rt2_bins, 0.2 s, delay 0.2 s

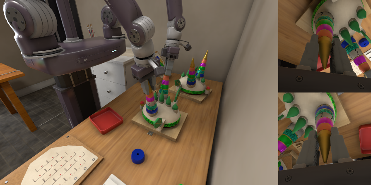R 390 -4 997, 0 26 -97, -36 -90 -24, 24. L 387 192 998, 0 -26 -97, 57 -79 21, 24. Base. Camera 606 -401 1251, -48 71 -51, 84 54 -3

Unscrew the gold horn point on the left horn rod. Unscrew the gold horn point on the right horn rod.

0 128 128 128 125 145 65 158 128 128 128 131 113 65 157 128 128 128
